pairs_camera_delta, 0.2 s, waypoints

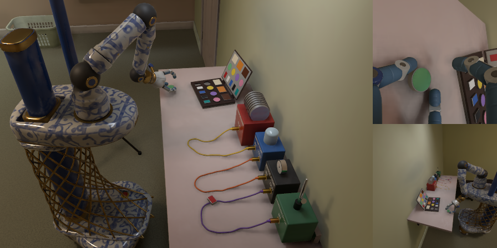R -81 -220 1760, 61 6 79, 80 -4 -60, 54, tips 0 -36 147, 31 17 147, -30 17 147. Base. Camera 1002, 0 -76 -65

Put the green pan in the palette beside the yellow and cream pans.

position x=+0 y=+4 z=+4 rotation rx=+0.0 ry=+0.1 rz=+0.7 grip=-6 thumb thumb_x=+0 thumb_y=+3 thumb_z=-1 index index_x=-4 index_y=-1 index_z=-1 middle middle_x=+4 middle_y=-2 middle_z=-1 | base forward=+0 left=+1 turn_left=+0.0
